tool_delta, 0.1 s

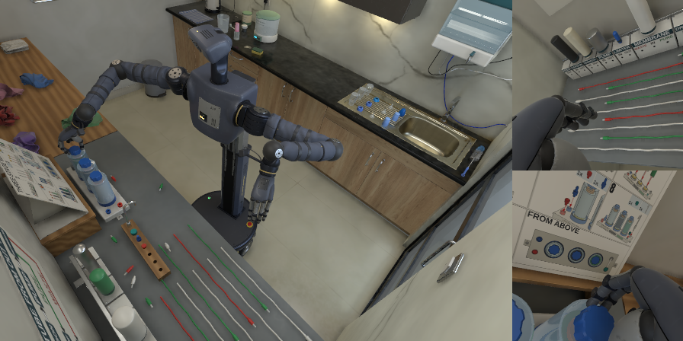R -755 1019 973, 0 100 -1, -96 0 -29, 37, tips 6 20 123, 26 71 125, 7 75 126, -10 43 56, -22 41 51. L 89 869 611, 0 100 0, 25 0 97, 96, tips 15 12 123, 21 -106 124, 4 -106 125, -13 -107 122, -28 -104 102. Base. Camera 2079, 8 74 67, 99 -11 0

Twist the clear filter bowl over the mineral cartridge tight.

R498500499500501498485t521531491i496485496m499480493r500500500l500500500 L500501499500500500500 B500500500
